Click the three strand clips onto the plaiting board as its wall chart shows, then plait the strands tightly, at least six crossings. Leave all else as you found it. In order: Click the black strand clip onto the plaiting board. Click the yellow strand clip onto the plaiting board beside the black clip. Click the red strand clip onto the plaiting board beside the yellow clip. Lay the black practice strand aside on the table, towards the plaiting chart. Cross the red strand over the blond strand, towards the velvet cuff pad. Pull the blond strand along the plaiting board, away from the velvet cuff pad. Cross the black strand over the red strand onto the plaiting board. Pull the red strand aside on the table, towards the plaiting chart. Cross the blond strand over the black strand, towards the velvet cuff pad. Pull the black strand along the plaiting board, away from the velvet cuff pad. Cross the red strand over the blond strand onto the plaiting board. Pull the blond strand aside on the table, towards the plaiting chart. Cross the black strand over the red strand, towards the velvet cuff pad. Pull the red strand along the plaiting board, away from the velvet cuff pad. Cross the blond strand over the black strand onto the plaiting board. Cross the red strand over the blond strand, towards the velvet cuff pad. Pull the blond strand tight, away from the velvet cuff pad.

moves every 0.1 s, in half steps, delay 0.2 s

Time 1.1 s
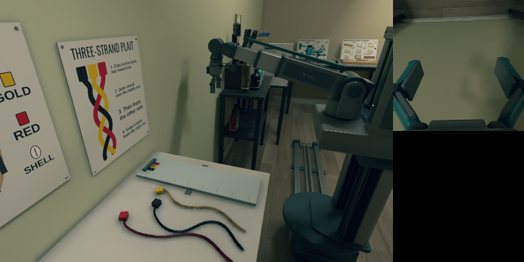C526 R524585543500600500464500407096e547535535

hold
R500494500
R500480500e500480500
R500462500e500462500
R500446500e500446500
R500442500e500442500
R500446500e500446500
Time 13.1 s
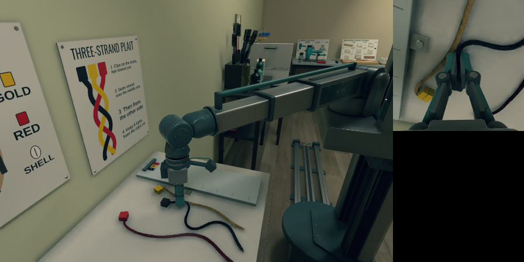C526 R485621376500600500505500400004e507564388

R499504502
hold
R500502500
R500490500
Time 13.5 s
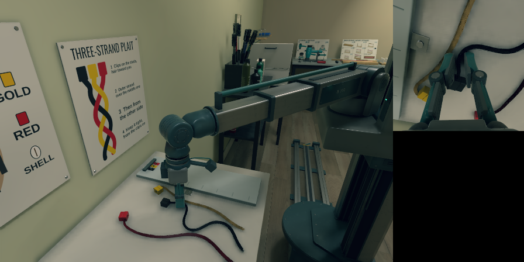C526 R485621376500600500505500400016e507563388

R500476500500504500500
R495456497501520504500
R489442493501542511506
R480450489503574519500
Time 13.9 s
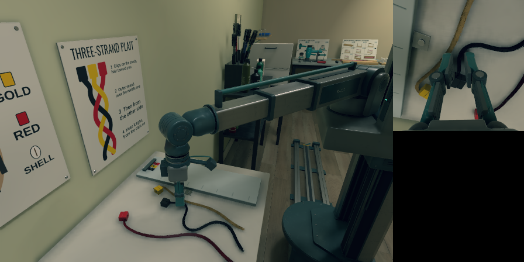C526 R485619376500600500504500400017e507562388

R474468487508598525509
R471486486513614528500
R469490484518620527507
R469490484523622524500
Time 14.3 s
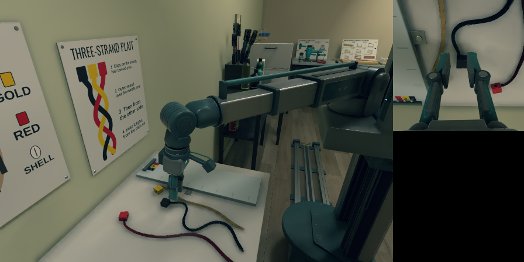C526 R482611374490599505460501408027e509555385

R471490484526624519504
R471490484529624514500
R473492485532622510500
R473498485532618504500
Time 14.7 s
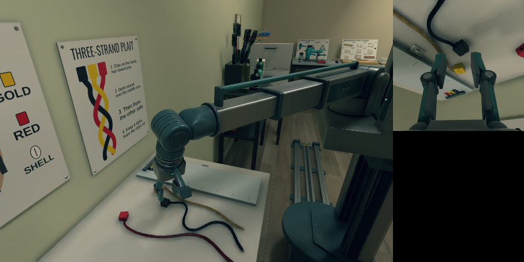C526 R477610371488595528409501458035e506555371

R473506483529608499500
R475518483521578497500
R481524487513544497503
R489522493
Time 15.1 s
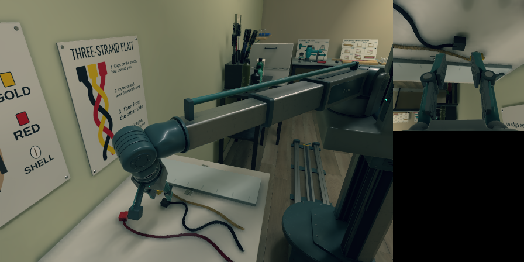C526 R472610368512588545403500525035e489558357

R495512497
hold
hold
hold
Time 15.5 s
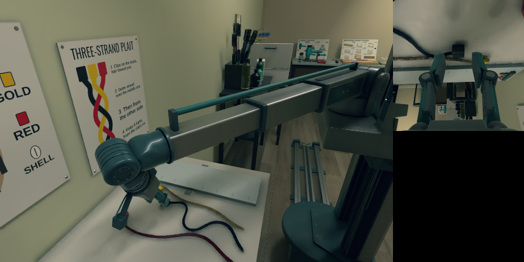C526 R470613367518586547407500537038e480563354

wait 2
R503508505500502500500
R505518512
R507532520500504500500
R508540525
R509538523
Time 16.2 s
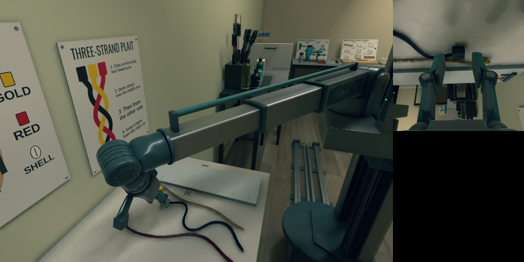C526 R470615368519586547407500538038e481564355

R508532517
hold
R503510505
hold
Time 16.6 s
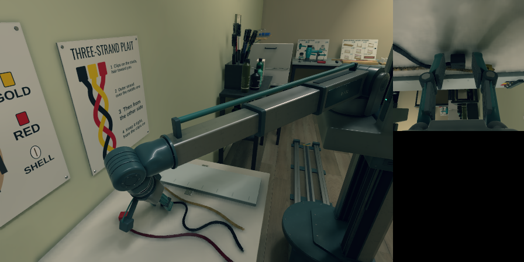C526 R472621372519586546408500539038e482570358

R500500500500500500462
hold
hold
hold
